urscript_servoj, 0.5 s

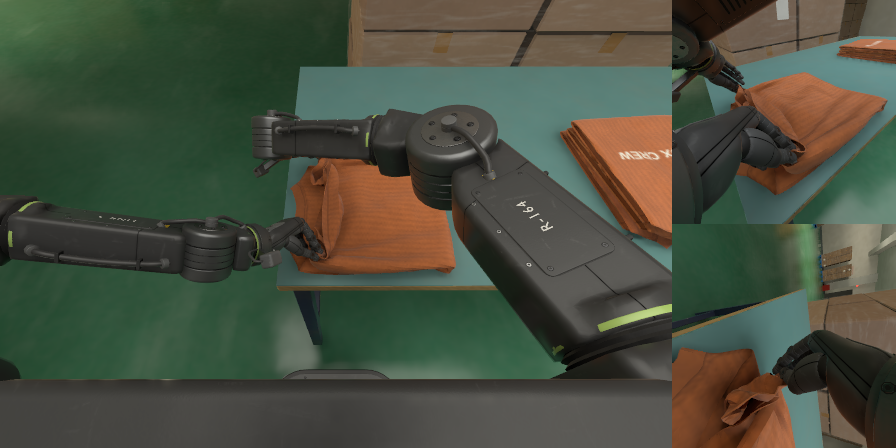R joints 82 -9 -108 56 43 -81 57, 614 37 53, 9 -56 -82, 99 17 -1, 0, tips 12 47 98, 19 45 105, 2 50 106, -11 41 103, -23 43 92. L joints 79 54 -116 137 13 -39 114, 363 40 60, -15 -55 -82, -96 26 0, 0, tips 13 -33 106, 18 -44 106, 5 -43 106, -11 -39 102, -24 -40 92. Torso joints 691. Base. Head 0 58. Camera 123 2 547, 53 0 -85, 0 -100 0
servoj([1.4241, -0.1626, -1.8896, 0.9771, 0.7483, -1.4080, 1.0018]) # right
rq_move(255) # right
set_thumb([0.012, 0.047, 0.098]) # right
set_index([0.019, 0.045, 0.105]) # right
set_middle([0.002, 0.050, 0.106]) # right
set_ring([-0.011, 0.041, 0.103]) # right
set_little([-0.023, 0.043, 0.092]) # right
servoj([1.3842, 0.9452, -2.0203, 2.3860, 0.2334, -0.6785, 1.9844]) # left
rq_move(255) # left
set_thumb([0.013, -0.033, 0.106]) # left
set_index([0.018, -0.044, 0.106]) # left
set_middle([0.005, -0.043, 0.106]) # left
set_ring([-0.011, -0.039, 0.102]) # left
set_little([-0.024, -0.040, 0.092]) # left
set_torso([0.691])
set_base([0.000, 0.000, 0.0000])
set_head([-0.0004, 1.0133])

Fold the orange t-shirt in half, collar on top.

servoj([1.4217, -0.1620, -1.8911, 0.9751, 0.7465, -1.4052, 1.0025]) # right
set_thumb([0.017, 0.065, 0.086]) # right
set_index([0.016, 0.027, 0.095]) # right
set_middle([0.004, 0.037, 0.100]) # right
set_ring([-0.011, 0.042, 0.103]) # right
servoj([1.3821, 0.9428, -2.0191, 2.3851, 0.2322, -0.6803, 1.9851]) # left
set_thumb([0.018, -0.074, 0.081]) # left
set_index([0.015, -0.020, 0.094]) # left
set_middle([0.004, -0.032, 0.099]) # left
set_little([-0.023, -0.040, 0.092]) # left
set_base([0.000, 0.000, -0.0001])
